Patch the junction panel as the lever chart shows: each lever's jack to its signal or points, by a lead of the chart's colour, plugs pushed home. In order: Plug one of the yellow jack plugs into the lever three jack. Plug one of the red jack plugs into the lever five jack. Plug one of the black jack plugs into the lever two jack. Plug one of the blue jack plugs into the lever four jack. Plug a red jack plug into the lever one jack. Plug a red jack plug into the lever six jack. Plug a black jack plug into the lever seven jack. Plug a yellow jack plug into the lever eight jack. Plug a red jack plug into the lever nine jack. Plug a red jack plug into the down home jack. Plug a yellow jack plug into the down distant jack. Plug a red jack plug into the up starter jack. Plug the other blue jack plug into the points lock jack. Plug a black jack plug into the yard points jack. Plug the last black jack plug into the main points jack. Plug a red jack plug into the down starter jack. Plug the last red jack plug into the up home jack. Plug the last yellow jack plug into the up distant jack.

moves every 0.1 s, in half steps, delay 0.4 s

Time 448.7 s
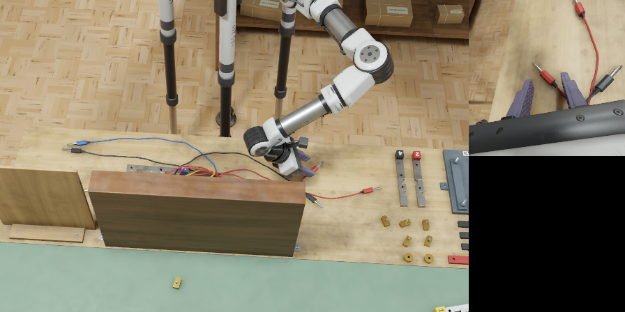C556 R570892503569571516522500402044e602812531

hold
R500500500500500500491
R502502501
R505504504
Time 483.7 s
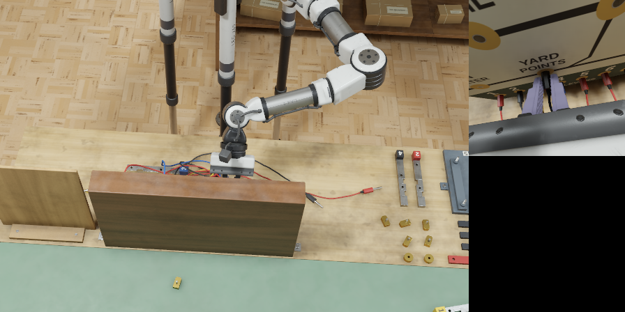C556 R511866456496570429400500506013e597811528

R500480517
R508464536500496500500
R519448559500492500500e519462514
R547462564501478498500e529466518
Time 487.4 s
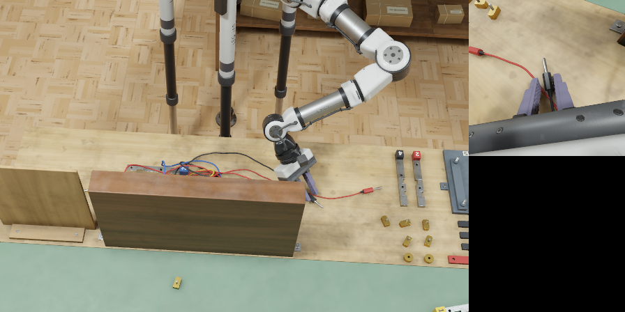C556 R570897481550571450429500430022e617820542

hold
hold
hold
R500500500500500500477
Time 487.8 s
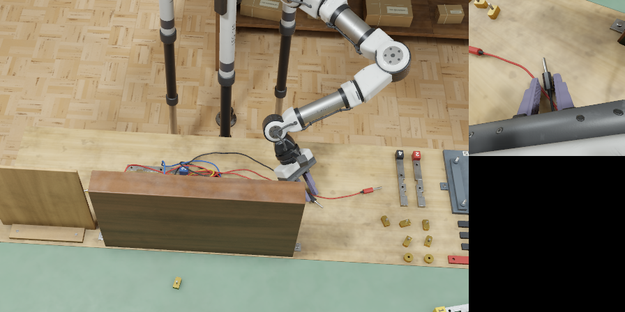C556 R570897481550571450428501430022e617821542

hold
hold
hold
hold
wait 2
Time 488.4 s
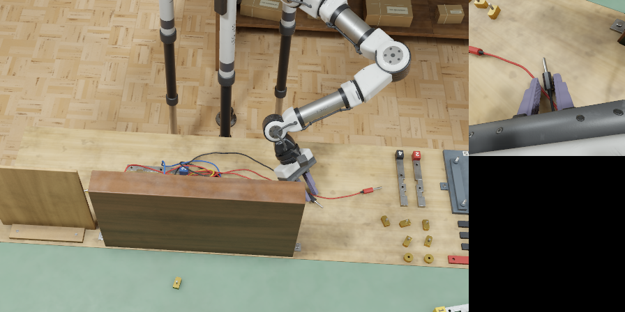C556 R570897481550571450429501430018e617821542

hold
R500484500
R498464499
R496434499500502500500
R487410501500504500500
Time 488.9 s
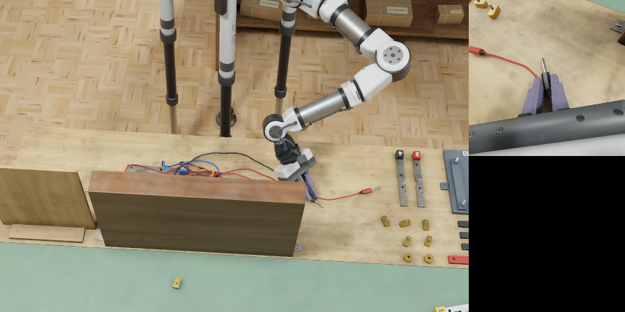C556 R570897481550571450429501430013e617821542

R464402498500510500500
R442404498500516500500
R428408497500520500500e474446481
R424410496500522500500
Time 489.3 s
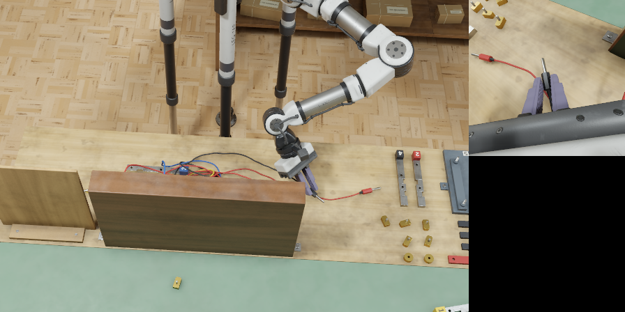C556 R569887481549571449428500431013e618817543

R419414495500524500500
R416418496500524500500
R411426497500526500500
R405432495500526500500
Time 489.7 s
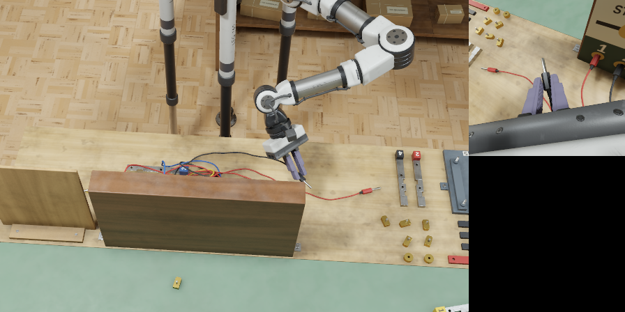C556 R557867480542571444420500440013e616806541

R398442495499528502500
R390452494499532502500
R388458495500534500500
R386462493500534500500
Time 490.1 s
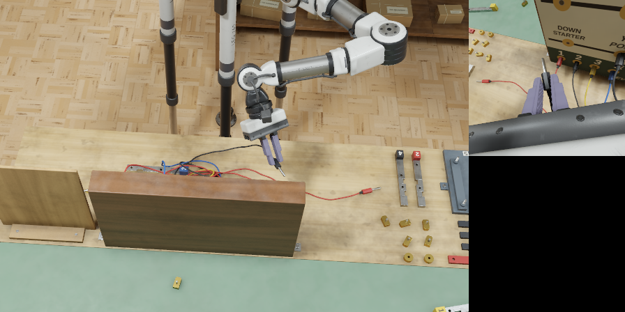C556 R538850480531571437410500456013e608797537

R385466491499534502500
R392476485499534502500
R423504466499530502500
R461530449499524502500
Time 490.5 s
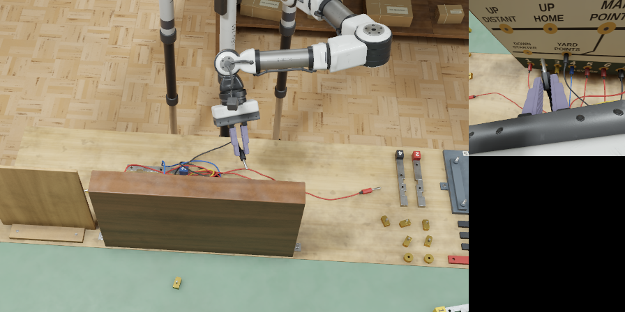C556 R515840478516571432403501477013e596793530

R487536453499518502500
R498526469500510500500
R501514486500504500500
hold
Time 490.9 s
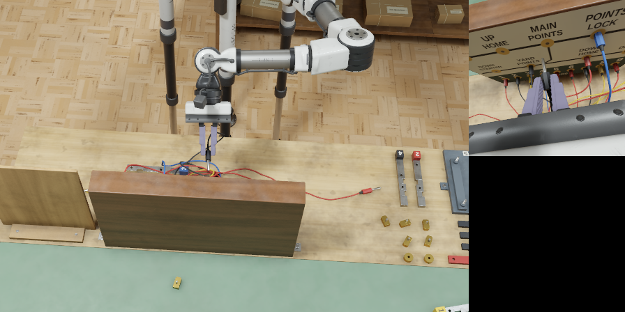C556 R496838473500571430400500499013e585792526

hold
hold
hold
hold
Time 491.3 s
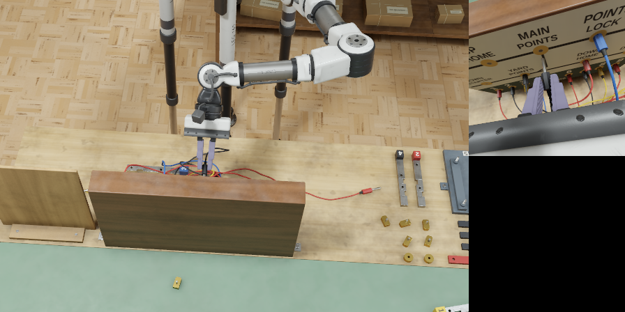C556 R495842467496571430400500506013e585797525

hold
hold
R501498491
R502498484
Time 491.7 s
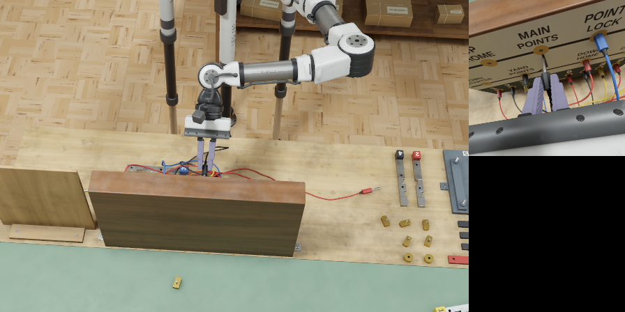C556 R495842467496571430400500506013e586797525

R500500480
R499500482
R499500484
R498500489
R500500493498500499500
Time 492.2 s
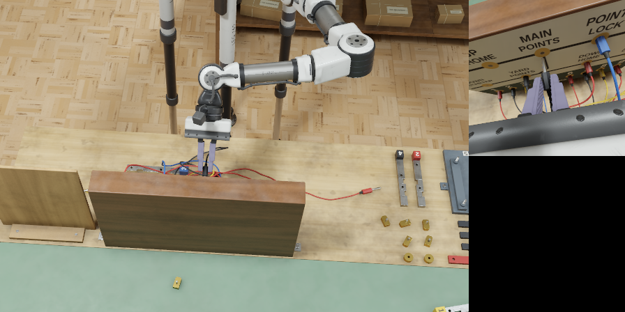C556 R495842465496571430400500506013e586797525

hold
R501500498
hold
hold
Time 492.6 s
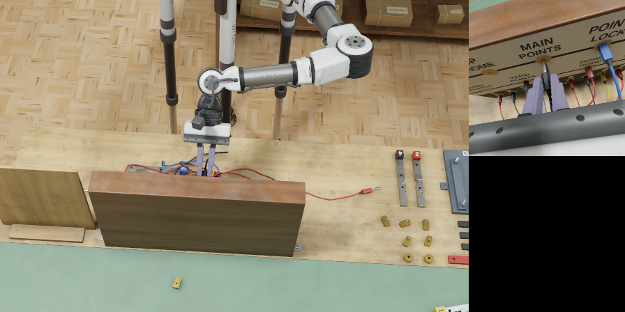C556 R495842462496571430400500506013e585797524

hold
R500500493
R500500483
R499500477
R500500473
R500502473
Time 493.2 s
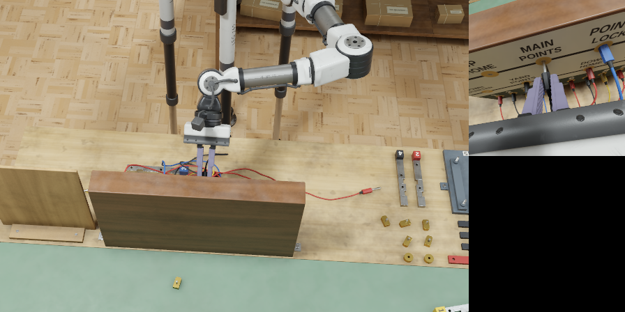C556 R495842462496571429400500506013e584797524

R501500468
R501502468
R500502476
R500500480
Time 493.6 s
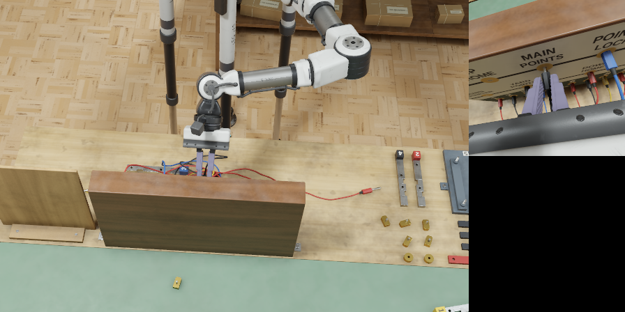C556 R495842458496572430400500506013e583798524

R501500481
R501500491
R503500500
R502500501
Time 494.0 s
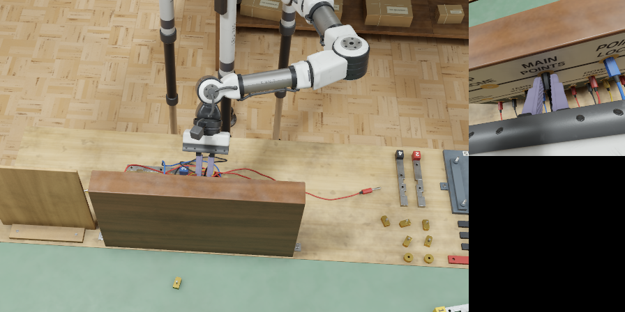C556 R494842456496572431400500506013e582798524

R502500501
hold
hold
R502500501500500500512
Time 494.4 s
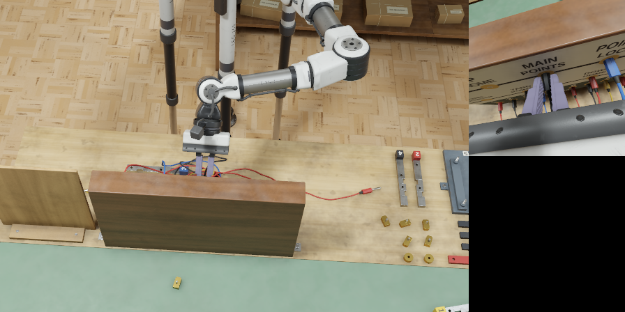C556 R494842456496571430400500506013e583798524

hold
hold
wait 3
R500494507
R500480520
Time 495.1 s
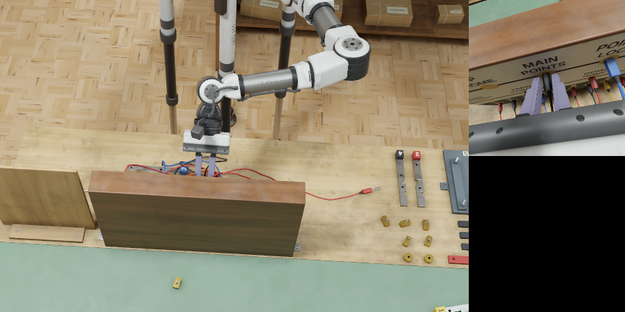C556 R495842456496571429400500506024e583798524

R512462538500496500500
R528448560500488500500
R557466561500472500500
R591508544500454500500
R614542527502442501500e532498514
